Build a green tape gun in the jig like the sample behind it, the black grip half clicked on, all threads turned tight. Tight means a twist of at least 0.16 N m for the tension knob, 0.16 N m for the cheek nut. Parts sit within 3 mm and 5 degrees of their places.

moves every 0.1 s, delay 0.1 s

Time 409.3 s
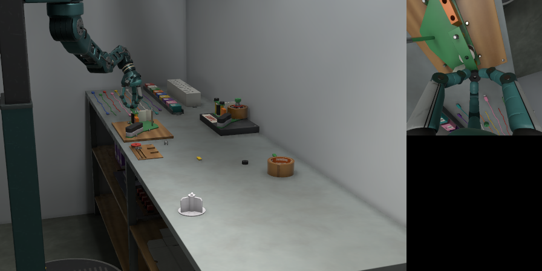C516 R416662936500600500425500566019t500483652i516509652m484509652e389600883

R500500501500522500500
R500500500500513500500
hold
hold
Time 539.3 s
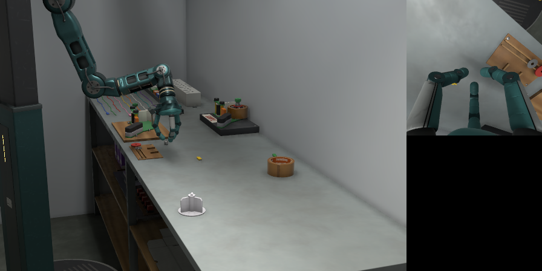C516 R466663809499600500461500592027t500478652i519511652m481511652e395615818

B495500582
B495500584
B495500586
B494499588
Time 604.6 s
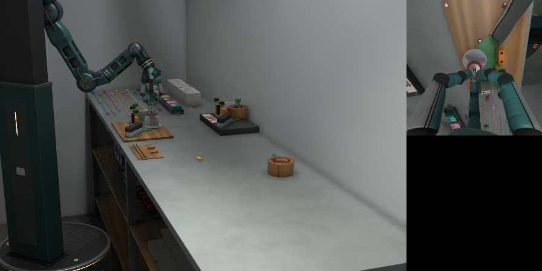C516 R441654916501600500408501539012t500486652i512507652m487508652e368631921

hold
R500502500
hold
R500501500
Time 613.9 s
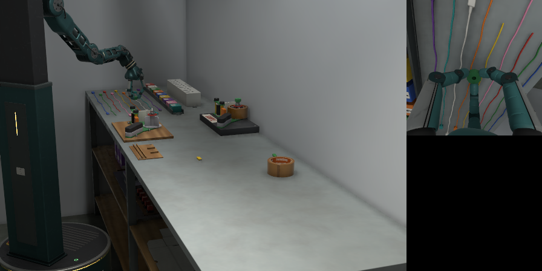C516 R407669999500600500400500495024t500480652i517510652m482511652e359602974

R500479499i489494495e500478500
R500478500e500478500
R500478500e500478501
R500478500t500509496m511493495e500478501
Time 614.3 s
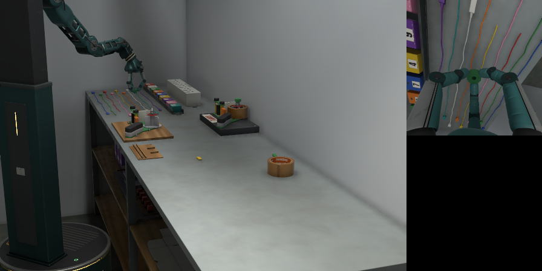C516 R407660999500600500400500495024t500479652i517510652m482511652e359593974

R500479500i489493494m511493495e500478500
R500478500m511493495e500478500
R500479500i488493494m511493494e500478500
R500482500e500477501
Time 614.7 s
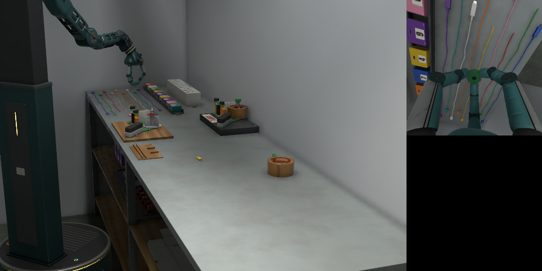C516 R407650999500600500400500495024t500480652i517510652m482511652e359584974

R500489500e501481501
hold
hold
hold
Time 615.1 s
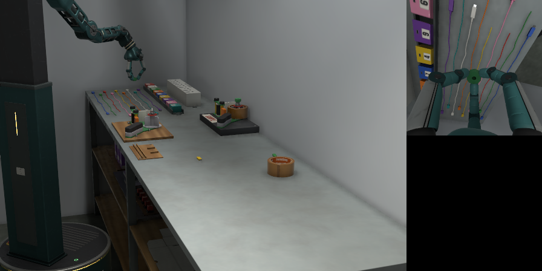C516 R407647999500600500400500495024t500480652i517510652m482510651e359579974

hold
hold
R502500490
R505501478500501500500
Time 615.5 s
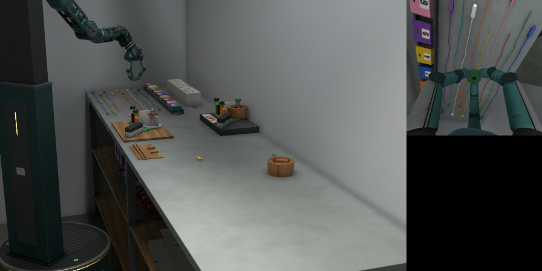C516 R407647999500600500400500495024t500480652i517510652m482510651e359580973

R510502462500502500500
R514501450500504500500
R517502441499504500500
R518502437499504500500
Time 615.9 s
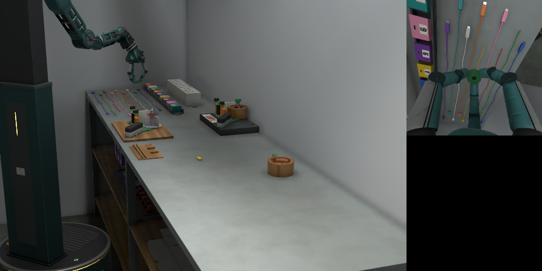C516 R413647999500600500400500499024t500480652i517510652m482510651e357591959

R518503435499504500500
R518503436500504500500
R518503436500504500500
R518502436499505500500
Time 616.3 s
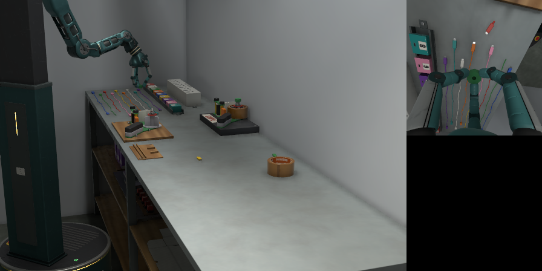C516 R421649986500600500400500505024t500480652i517510652m482510651e354598942

R518502436499505500500t500510496i488492494m511492495
R518503436499504499500
R518503435499504499500
R517503435499504500500
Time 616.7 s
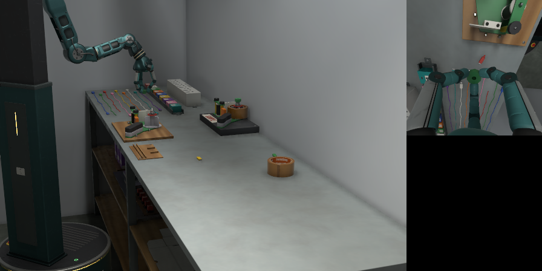C516 R428650959500600500401500512024t500480652i517510652m482511652e352601932

R518502436499504500500
R518502436499505500500
R518502438499505499500
R517503441500504499500
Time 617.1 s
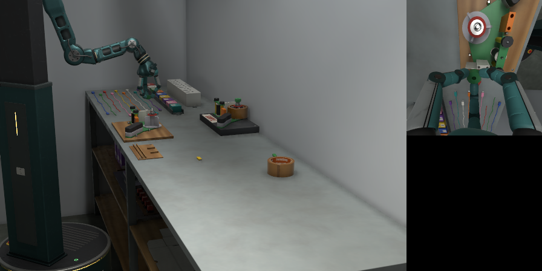C516 R436651932500600499402500518024t500480652i517510652m482511652e354601925

R513504453500503499500
R508505468499502500500
R505506484
R502506493i489492494m511492495
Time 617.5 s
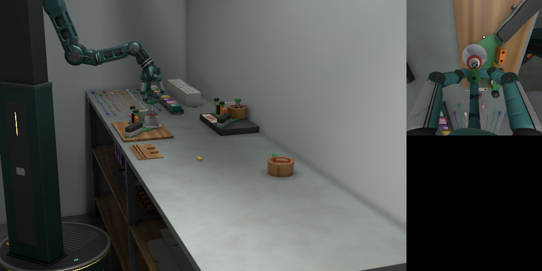C516 R441653917500600499402500521024t500480652i517510652m482511652e357600921

R500504499i489492494m511492495
R500502500i489492494m511492494
R500501500i489492494m511492494
R500501500i489492494m511492494
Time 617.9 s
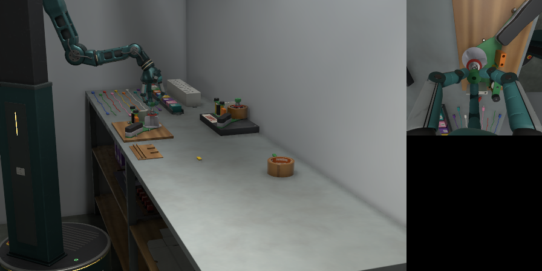C516 R441654916500600499402500521024t500480652i517510652m482511652e358600921

Ri489492494m511492494
Ri489492494m511492494
Ri489492494m511492494
Ri489492494m511492495
Ri489492494m511492495
Ri489492494m511492494
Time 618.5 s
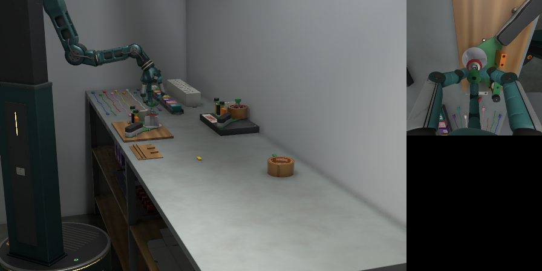C516 R441654916500600499402500521024t500480652i517510652m482511652e357600921

Ri489492494m511492494
R500501500i489492494m511492494
R500502500501500499500i489492494m511492494
R500503500i489492494m511492494
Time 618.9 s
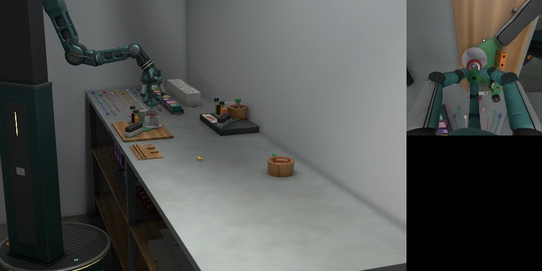C516 R441655916500600499402501521024t500480652i517510652m482511652e357600921

R499504500i489492494m511492494
R499504500i489492494m511492494
R500505500i489492494m511492494
R500505500i489492494m511492494
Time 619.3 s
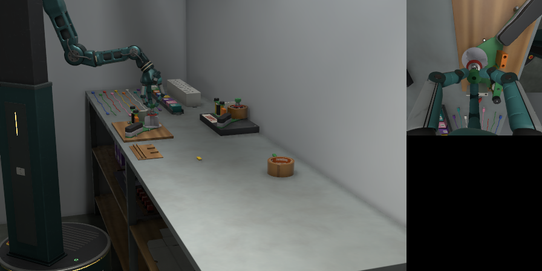C516 R441656916501600500402501521024t500480652i517510652m482510652e357600920

R500504500i489492494m511492494
Ri489492494m511492494
R500501500i489492494m511492494
Ri489492494m511492495
